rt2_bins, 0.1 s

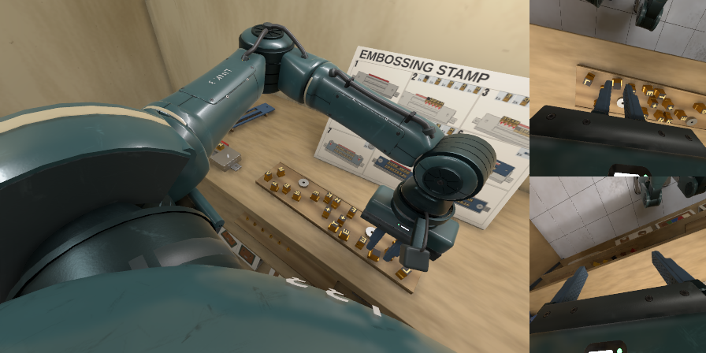R 260 -404 257, 0 0 -100, 0 100 0, 110. L 359 57 58, 0 0 -100, -13 99 0, 21. Base. Head 49 47. Camera 81 61 441, 45 52 -73, 76 -65 0

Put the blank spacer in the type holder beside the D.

0 128 128 128 128 128 128 0 128 128 127 128 128 138 207 128 128 128 128 128
